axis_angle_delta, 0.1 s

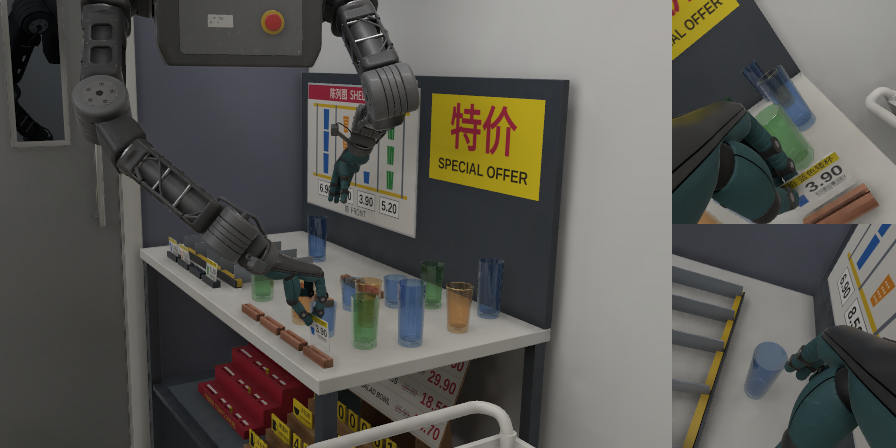R 195 -284 189, -13 20 -97, 99 -2 -14, 96, tips 15 -12 123, 21 106 124, 4 106 125, -13 107 122. L -378 -77 76, 6 -23 -97, -25 94 -24, 0, tips 15 -39 124, 23 -52 125, 6 -52 125, -10 -42 57. Base. Camera -1637 226 519, 94 -26 -20, -26 -96 1

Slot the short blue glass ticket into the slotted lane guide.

right position: 0.0 0.0 0.0
left position: 0.8 0.0 2.6; rotation: 0.56 0.82 -0.13 0.1; thumb: 0.2 -1.1 -0.3; index: -0.1 0.5 -0.2; middle: -0.1 0.6 -0.3; ring: 0.0 -0.1 -0.1
